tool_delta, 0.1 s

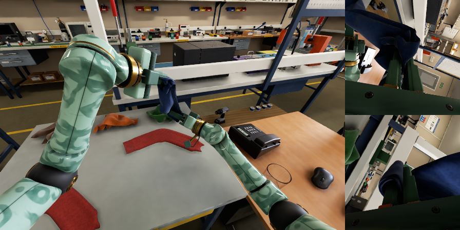R 2 364 475, -78 -2 63, -43 -70 -56, 5. L -31 159 386, 51 42 75, 24 -91 34, 6. Base. Head -6 38. Camera 1322, 0 61 79, 100 0 0

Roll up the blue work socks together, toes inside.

R500501500501499535499 L500491501500499500498 B500500500 E500501
